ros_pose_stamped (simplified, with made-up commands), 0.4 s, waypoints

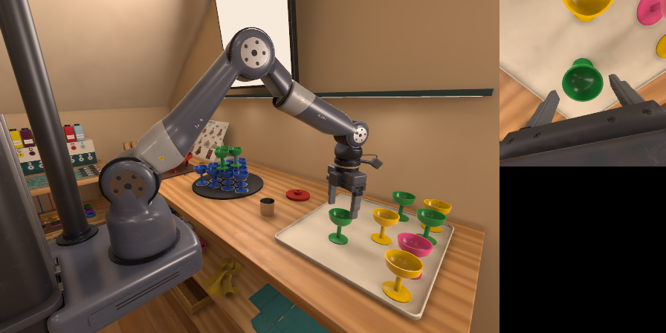R 545 -261 118, 0 0 -100, -43 -90 1, 87. Base. Camera -67 -523 445, 64 70 -30, 73 -68 -2
pose: {position: {x: 0.5454, y: -0.2610, z: 0.1180}, orientation: {x: 0.976, y: -0.219, z: -0.002, w: 0.002}}
gripper: {position: 0.0867}
base: {forward: 0.0000, left: 0.0000, turn_left: 0.000}

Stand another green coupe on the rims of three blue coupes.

pose: {position: {x: 0.5461, y: -0.2613, z: 0.0935}, orientation: {x: 0.975, y: -0.224, z: 0.001, w: 0.004}}
gripper: {position: 0.0850}
base: {forward: 0.0002, left: -0.0002, turn_left: 0.000}
